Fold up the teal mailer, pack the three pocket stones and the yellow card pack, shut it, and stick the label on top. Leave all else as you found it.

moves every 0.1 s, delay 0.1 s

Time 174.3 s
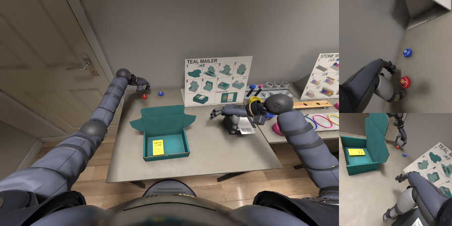C553 R561617325487598488429500571096t515488623i523606624m507606625r490540566l478539560e618597249 L450634402487599511437500422058t515490624i523417625m506416625r490460566l478461560e423597303 E500553

hold
hold
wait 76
L500511500
L500521500
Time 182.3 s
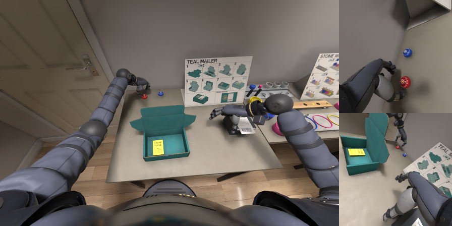C553 R561617325487598488429500571096t515488623i523606624m507606625r490540566l478539560e618597249 L450634402487599511437500422058t515490624i523417625m506416625r490460566l478461560e423597303 E500553

L500526500
L500523500t500495500i500504500m500504500
L500516499i500505500m500505500
L500507500t500495500i500505500m500505500
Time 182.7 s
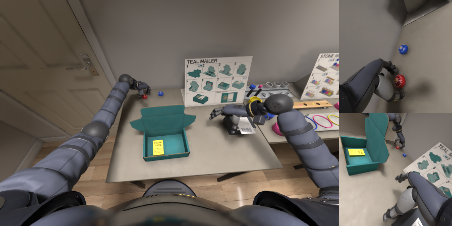C553 R561617325487598488429500571096t515488623i523606624m507606625r490540566l478539560e619597248 L450642402487599511437500422058t515490624i523417625m506417625r490460566l478461560e424598302 E500553

L500502500t500496500i500505500m500505500
Lt500496500i500505500m500505500
L500501500500499500500t500496500i500505500m500505500
L499501500t500496500i500505500m500505500
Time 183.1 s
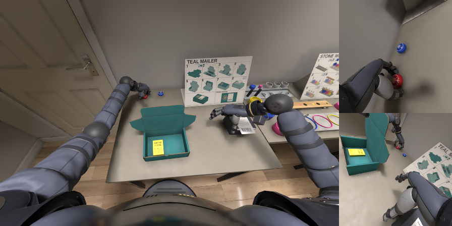C553 R561617325487598488429500571096t515488623i523606624m507606625r490540566l478539560e618597249 L450645402487599511437500422044t515483625i523423625m506424625r490460566l478461560e425599302 E500553

Lt500496500i500505500m500505500
Lt500501500i500506500m500501500
Li500506500
Lt500494499i500502499m500503499
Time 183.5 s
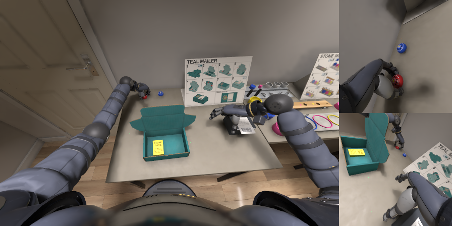C553 R561617325487598488429500571096t515488623i523606624m507606625r490540566l478539560e618597249 L450645402487599511438500422039t516481625i524427626m506427626r490460566l478461560e425599302 E500553

Lt501484497i500505498m500507498r500500498l501500498
Lt501477495i499508498m500510497r500500497
Lt501477495i499511498m500511497l501500497
Lr500500497
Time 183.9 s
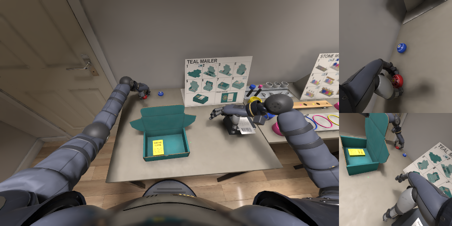C553 R561617325487598488429500571096t515488623i523606624m507606625r490540566l478539560e618597249 L450645402487599511438500422036t516480624i524428625m506428625r490460564l479461558e425599302 E500553

L500499500r500500497l501500497
L500493500m499512496r500500497
L499482498r500500497l500500498
L496467491t502478494r500499497l500500498
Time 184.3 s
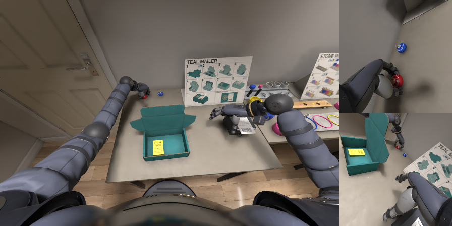C553 R561617325487598488429500571096t515488623i523606624m507606625r490540566l478539560e618597249 L450645402487599511438500422035t515479624i524429625m507428625r490460561l479461556e425599302 E500553

L493461479500502500500
L487471465500506500500r500499498l500499498
L482484454500510500500
L480492449499513500500
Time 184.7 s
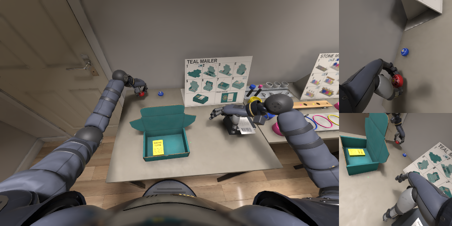C553 R561617325487598488429500571096t515488623i523606624m507606625r490540566l478539560e618597249 L447631393487598512435500424035t516479624i524429625m506429625r490459558l479460553e416602297 E500553

L480493449499515500500r500499499l500499499
L480494449499516500500
L480494449499517499500
L480494448499517499500r499499499l500499499
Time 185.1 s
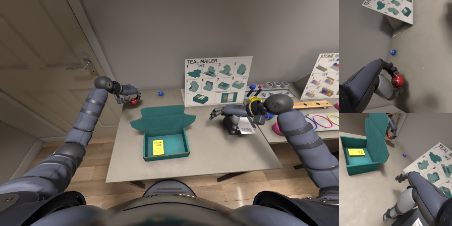C553 R561617325487598488429500571096t515488623i523606624m507606625r490540566l478539560e619597249 L439628372489598514421500439035t516479624i524429625m506429625r490458557l478459552e401607282 E500553

L480494448499516500500
L480494449499516500500e473497463
L481494449499516500500
L482494449499516500500
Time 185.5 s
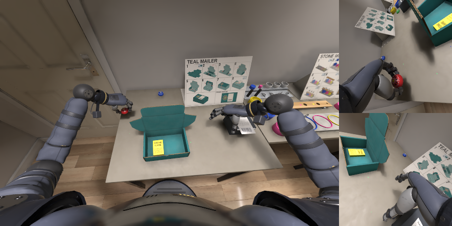C553 R561617325487598488429500571096t515488623i523606624m507606625r490540566l478539560e619597249 L430625350493598516409500459035t516479624i524429625m506429625r490458556l478458551e388606266 E500553

L484494448499516500500
L490496446499516499500
L496497446500514499500e486493458
L502498446500509500500e492496455
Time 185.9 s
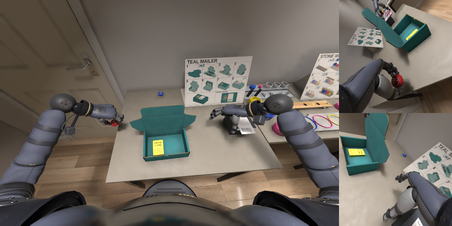C553 R561617325487598488429500571096t515488623i523606624m507606625r490540566l478539560e619597248 L424623328497598517402500482035t516479624i524429625m506429625r490458556l478458551e378602249 E500553

L508499447e498498454
L516499450
L525499459
L539500478
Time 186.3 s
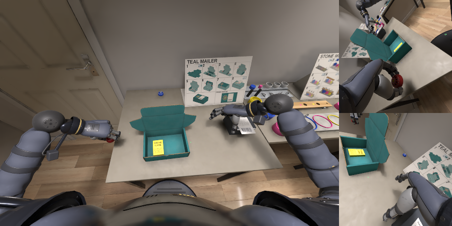C553 R561617325487598488429500571096t515488623i523606624m507606625r490540566l478539560e619597249 L427622306498598518401500489035t516479624i524429625m506429625r490458556l478458551e377601230 E500553

L550500495e509514523
L553499505e515520538
L554499507e523523542
L554499506e530525542
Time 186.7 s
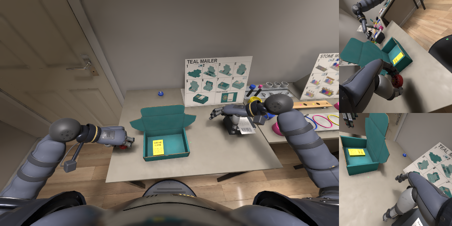C553 R561617325487598488429500571096t515488623i523606624m507606625r490540566l478539560e619597249 L446622301497598518401499489035t516479624i524429625m506429625r490458556l478458551e381606236 E500553

L554499505500500499500e537525540
L554499507e542524539
L554500510e545520537
L553500513e546515535
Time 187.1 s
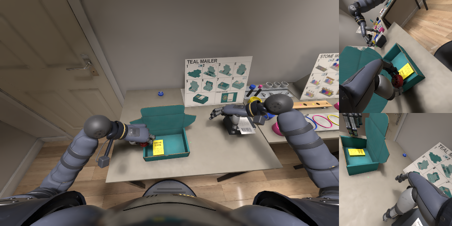C553 R561617325488598488429500571096t515488623i523606624m507606625r490540566l478539560e619597249 L469622304498598517401499489035t516479624i524429625m506429625r490458556l478458551e396617254 E500553

L551500515e546511533
L551500516e546507530
L545500514
L526499508
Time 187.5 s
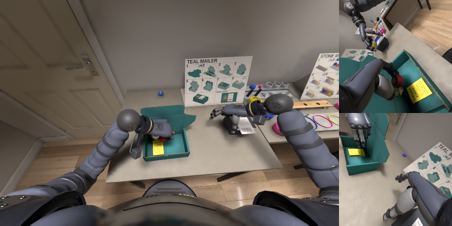C553 R561617325488598488429500571096t515488623i523606624m507606625r490540566l478539560e619597249 L489622309497598517401499489035t516479624i524429625m506429625r490458556l478458551e416622268 E500553

hold
hold
hold
hold
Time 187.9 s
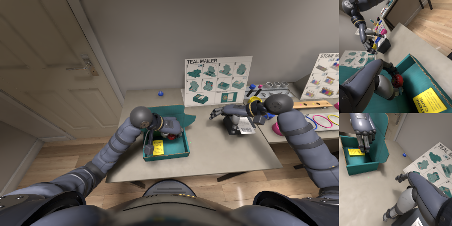C553 R561617325487598488429500571096t515488623i523606624m507606625r490540566l478539560e619597249 L499622312498598517401500489035t516479624i524429625m506429625r490458556l478458551e422622272 E500553

hold
hold
hold
hold
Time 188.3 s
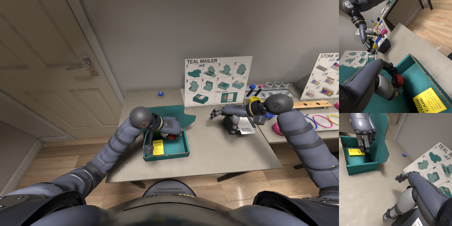C553 R561617325487598488429500571096t515488623i523606624m507606625r490540566l478539560e618597249 L498622312498598517401500489035t516479624i524429625m506429625r490458556l478458551e422622272 E500553

hold
Lt501479495i498511497m501511496r500499500
hold
hold
